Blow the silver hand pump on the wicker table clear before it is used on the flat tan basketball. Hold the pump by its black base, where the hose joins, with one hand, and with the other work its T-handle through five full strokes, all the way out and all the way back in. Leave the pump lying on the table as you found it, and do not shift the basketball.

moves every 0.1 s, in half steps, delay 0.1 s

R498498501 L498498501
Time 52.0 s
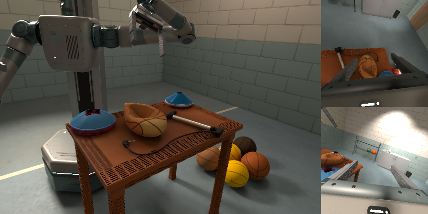C521 R353532403582507443445484418128e272593488 L487515442509573432421464450128e534500544

R509502508503500500500 L504504502
R524506517507498499500 L513512500500498497500
R553514535516496500500 L530528499501496494500
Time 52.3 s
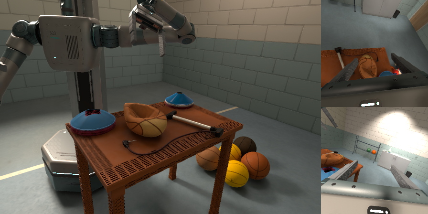C521 R354532404582508443445486418128e273593488 L487516441509573432421464450128e534499545

R581520551524496501500 L549544497503494490500
R605524565531494501500 L564558497504492489500
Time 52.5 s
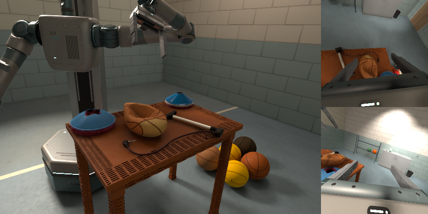C521 R359534407583511445446490417128e276594487 L490519441512573433421466449128e534499547

R618528575534494501500 L574564497504490489500
R623528578537492501500 L577566497503490488500
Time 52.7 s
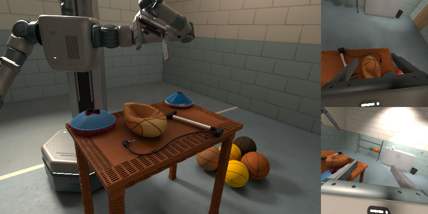C521 R366535410583514447447495415128e282595485 L494523441514574434421468447128e533497551

R623528581537492501460e606508479 L579566496503490488460
R623526581537492501460 L580566498503490488460
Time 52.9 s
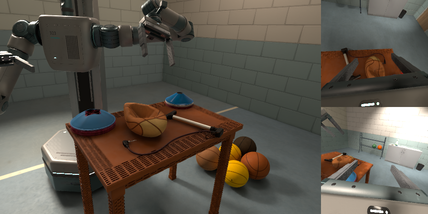C521 R376538416584520450448504414128e290596484 L500528440518574435422471445127e532496555

R624526583537492501460 L580566498504488486465
R626524581537492501460 L580566498504488486500e497496510
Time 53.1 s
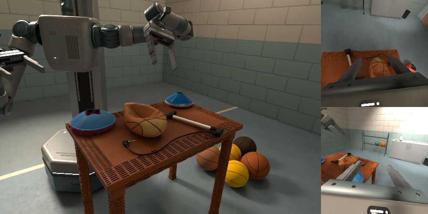C521 R388540424585526455450514414083e299596483 L508535440523574437423474442078e532495557

R626524581537492501460 L580566498504488486500e499500506
R626524581537492501490 L579566496503490488500
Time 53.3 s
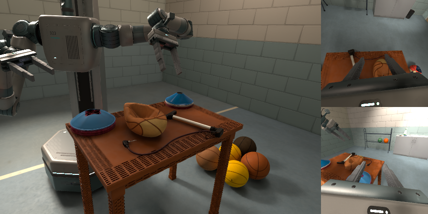C521 R395542428586529458452520415043e308596482 L513539439527574438424477440078e532495557

R624524583537492501500 L580566498503490488500
R624524583537494501500 L579566496503490488500
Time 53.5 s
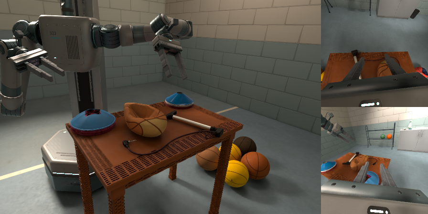C521 R405544434587533463453528416042e317596483 L519544439531573440425480437078e532495558

R624522583537492501500e583484498 L579564496504490486500
R624524583538492500500e555476482 L577566497504490486500
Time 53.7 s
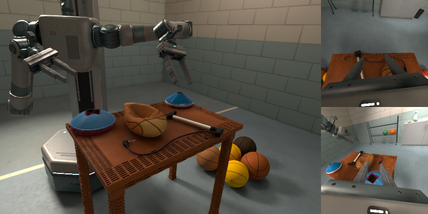C521 R415546441587537468455537419042e325596484 L526549438535573441426483435078e532494557

R624524583537492501500e538468467 L577566497504490486500
R623528584537492501500e529462459 L574568497503490488500
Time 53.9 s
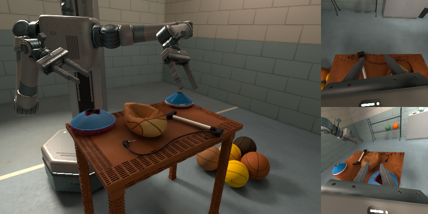C521 R427549448588541475456546423042e328594482 L533556438540572444427487433078e532495556

R624528583537492501500e536462461 L576568496503490488500
R623530581537492501500e535458460 L576568496503488488500
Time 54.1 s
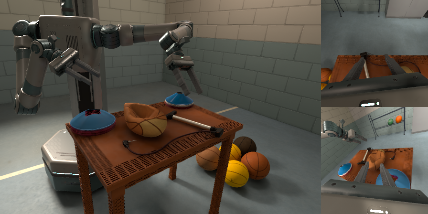C521 R434550453588543479457552426042e330591479 L538560437543572445428490431078e532495554

R623532581538492500500e532452457 L573570496506488488500
R622534579538492500500e533450458 L570572495506490488500
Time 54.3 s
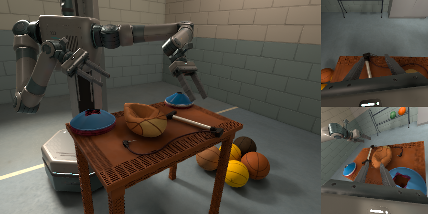C521 R444553459588545485458559431042e333588476 L544566437546571447430492429078e533497552

R621540578538492500500e538452465 L566574496504490486500
R613546571534494501500e542464479 L557574495503492488500
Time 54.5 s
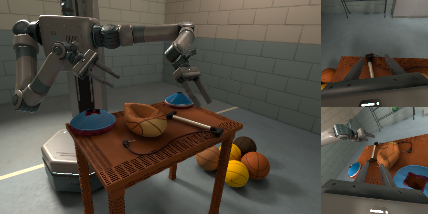C521 R456556467588547493460567438042e336584473 L550573436551570450432497426078e533498549

R601550563527494502500e538468483 L549570494503492490500
R579548547518496501500e524474486 L536560494
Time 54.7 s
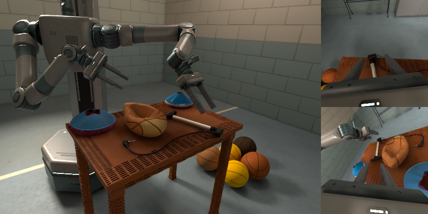C521 R465560472588548499460572443042e339581471 L555579436554569451434499425078e534500546

R552542530e510480484 L523544497
R530530515e500488487 L512526498
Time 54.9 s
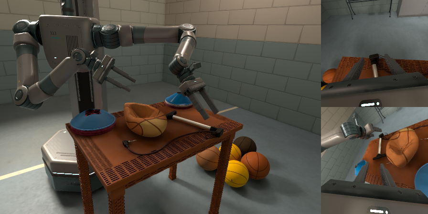C521 R470564475588548501460574445042e341579470 L557583435555568452435500424078e534501543

Re498494491
hold
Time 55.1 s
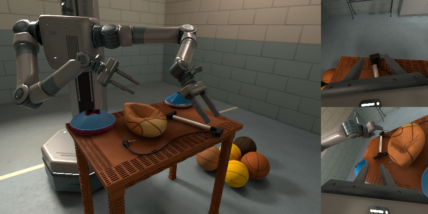C521 R472566475588548502461574446042e341579469 L558585435555568453435500424078e534502543

hold
R498500501 L498498501
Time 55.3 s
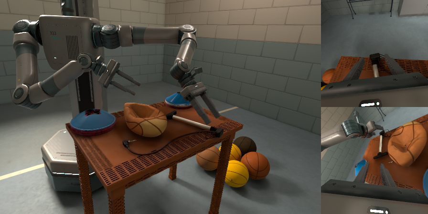C521 R472566476588548502461574446042e341579469 L558585435555568453435500424078e534502543

hold
hold
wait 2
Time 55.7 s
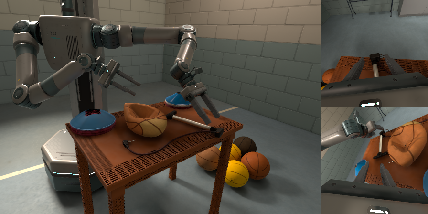C521 R472566476588548502461574446042e341579469 L558585435555568453435500424078e534502543

R497496502 L497494502
hold
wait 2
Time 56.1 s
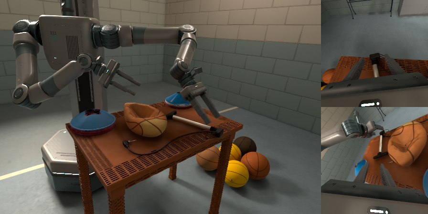C521 R472566476588548502461574446042e341579469 L558585435555568453435500424078e534502543

hold
L500506500499500498480
L503516500
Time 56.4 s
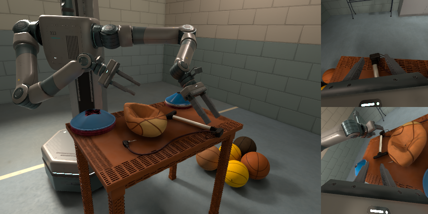C521 R472566476588548502461574446042e341579469 L558585435556568452435500424074e534502543

L506532498
L509542495
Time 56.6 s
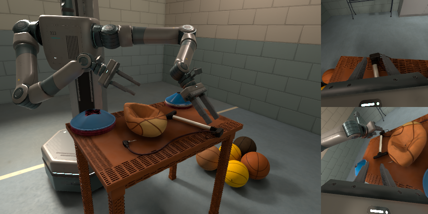C521 R472566476588548502461574446042e341579469 L559588435556568452435500424058e534503542

L513544490
L514540489
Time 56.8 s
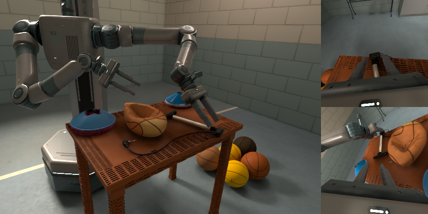C521 R472566476588548502461574446042e341579469 L560592434556568452435500424058e534504540

L516530488
L513524490
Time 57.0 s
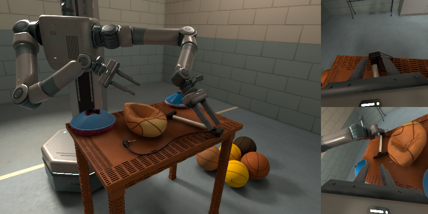C521 R472566476588548502461574446042e341579469 L561594433556568452435500424058e534505538

L509516493
L506510495
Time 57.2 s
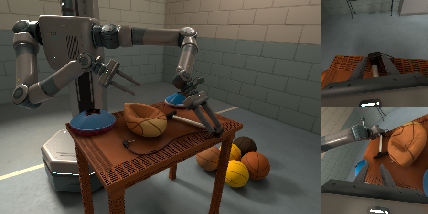C521 R472566476588548502461574446042e341579469 L562596432556568452435500424058e534506537

hold
hold
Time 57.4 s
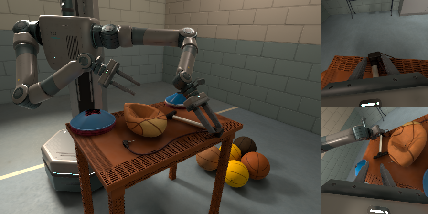C521 R472566476588548502461574446042e341579469 L562596432556568452435500424058e534506537

hold
L503504498
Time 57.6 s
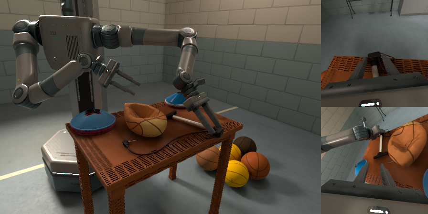C521 R472566476588548502461574446042e341579469 L562596432556568452434500424058e534506537

hold
R501502502 L504504499
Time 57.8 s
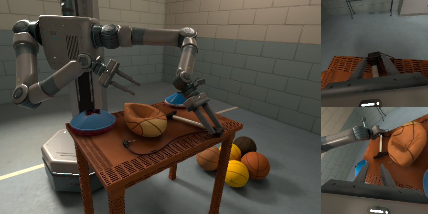C521 R472566476588548502461574446042e341579469 L562596432555568451434500425058e534506536

R503504500 L504504499503500500460
R504508502 L503504500503500500460
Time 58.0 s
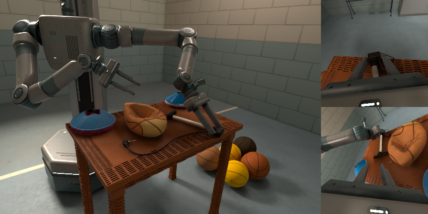C521 R472566476588548502461574446042e341579469 L562596431555567451434499425050e534506536

R506510501 L504504502503500500460
R507512502 L501504502502500499490
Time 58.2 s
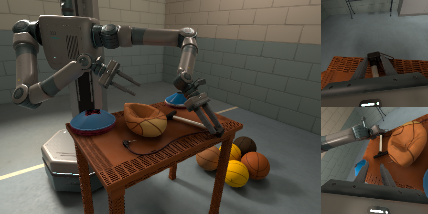C521 R472567476588548502461574446042e341579470 L562596431555568451434499425050e534506536

R508514501499500498500 L500504503502500499490
R507514502 L498502501500498500490
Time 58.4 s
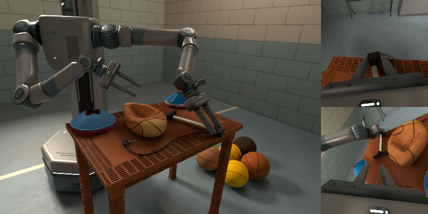C521 R473568476588548502461574446042e341579470 L562596431555567451434499425050e534506536

R506514501 L497498500494498502500
R506514501 L490492497488500507500
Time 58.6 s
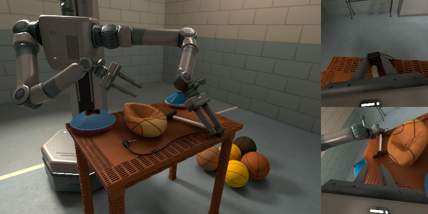C521 R474570476588547502461574445042e341580471 L562596431555567451434498425050e534506537

R506516501 L483486495480500511500
R504516502 L475478497472500517500
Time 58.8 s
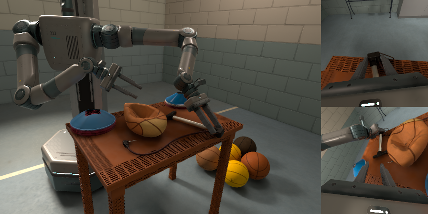C521 R475572475588547502461574445042e341581471 L561596431553566447434492425050e534506538

R502514503 L469472499466500522500
R501514502 L464472506464500526500
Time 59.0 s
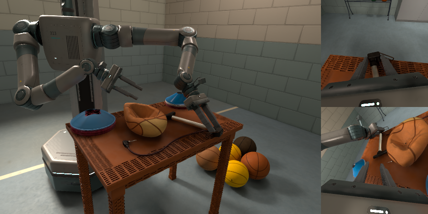C521 R475573476588547502461574445042e341581472 L559594430549564441435481426050e534504540

R501514502 L459474512464500529500
R501516502 L454476519464500529500
